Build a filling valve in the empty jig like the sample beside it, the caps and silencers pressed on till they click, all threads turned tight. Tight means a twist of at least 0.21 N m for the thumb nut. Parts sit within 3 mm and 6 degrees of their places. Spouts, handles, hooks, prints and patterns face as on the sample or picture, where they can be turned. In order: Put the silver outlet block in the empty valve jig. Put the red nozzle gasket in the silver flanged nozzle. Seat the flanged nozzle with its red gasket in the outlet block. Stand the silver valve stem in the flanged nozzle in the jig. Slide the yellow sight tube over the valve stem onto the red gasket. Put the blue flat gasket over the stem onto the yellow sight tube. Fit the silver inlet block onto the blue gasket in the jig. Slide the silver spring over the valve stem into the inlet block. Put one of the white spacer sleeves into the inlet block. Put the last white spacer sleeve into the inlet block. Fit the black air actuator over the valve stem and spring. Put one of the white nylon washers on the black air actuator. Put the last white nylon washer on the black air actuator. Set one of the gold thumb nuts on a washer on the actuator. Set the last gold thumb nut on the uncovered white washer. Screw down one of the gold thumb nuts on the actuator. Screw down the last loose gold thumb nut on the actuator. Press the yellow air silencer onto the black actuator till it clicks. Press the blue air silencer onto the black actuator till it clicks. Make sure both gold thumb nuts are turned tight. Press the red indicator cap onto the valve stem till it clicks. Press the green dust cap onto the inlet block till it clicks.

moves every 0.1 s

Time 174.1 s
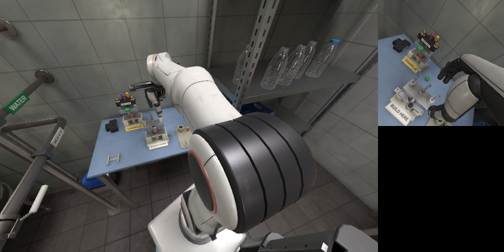C545 R453602393500600500451500587087t521513677i534621678m509620678r486557594l469555584e514531271

R477474506t500483500i500516500m500517500
R472478507500500499500t500483500i500516500m500517500
R468481508t500483499i500516500m500517500
R465485509t500487498i500512499m500513499
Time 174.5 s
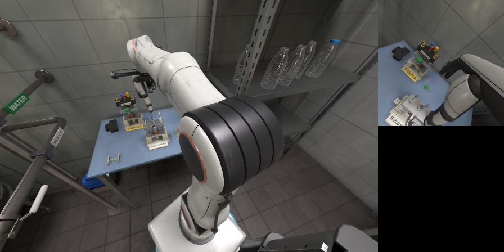C545 R440592397502600500451501587133t521490676i534645678m509643678r486557594l469555584e511530279

R464488509501500500500i500506499
R464492509501500499500
R463494509m500501500
R463497510501500500500
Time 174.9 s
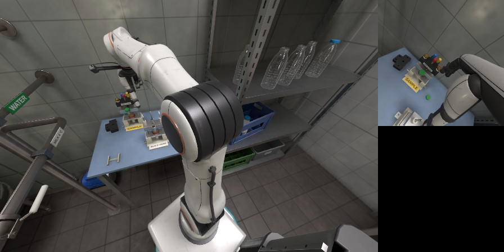C545 R424589401504600501451501587137t521486675i534647677m509648678r486557594l469555584e504531289

R463500510
R463502510501500500500
R463504509
R464507509501500500500
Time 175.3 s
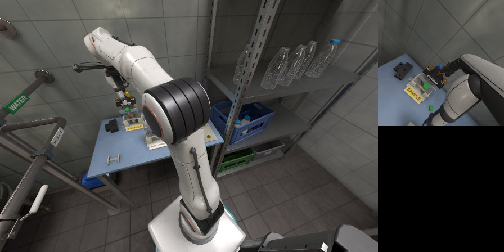C545 R407591405505600501452502588137t521486675i534648677m509648678r486557594l469555584e494534299

R465509509
R465511509501500500500
R466513508
R467515508502500500500
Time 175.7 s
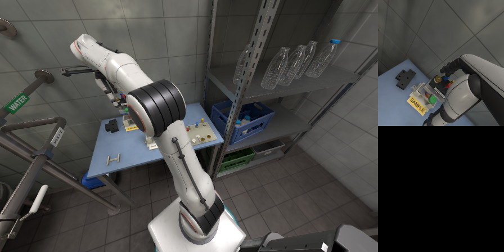C545 R392597409507600502452502588137t521485675i534648677m509648678r486557594l469555584e483539308

R468517509
R469520508
R471523508
R473525507501500500500
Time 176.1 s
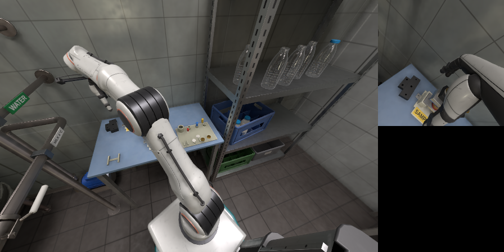C545 R378606413507600502452501588137t521485675i534648677m509648678r486557594l469555584e472547315

R475526507
R477528506
R479531506
R481533505501500500500
